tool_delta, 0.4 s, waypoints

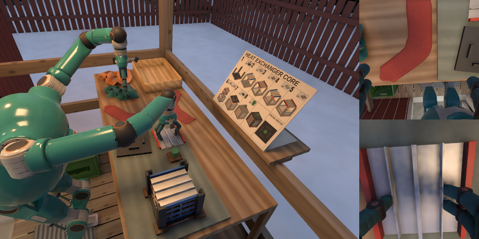R -29 739 813, 0 100 0, -93 0 -37, 66, tips 0 -44 145, 12 39 147, -12 39 147. L -264 526 980, 0 100 0, 26 0 -96, 126, tips 0 75 145, 12 -74 147, -12 -74 147. Camera 770, 3 61 79, 100 -4 0

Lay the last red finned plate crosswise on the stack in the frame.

R501500489500500500481t500538490i500471493m500471493 L500500500
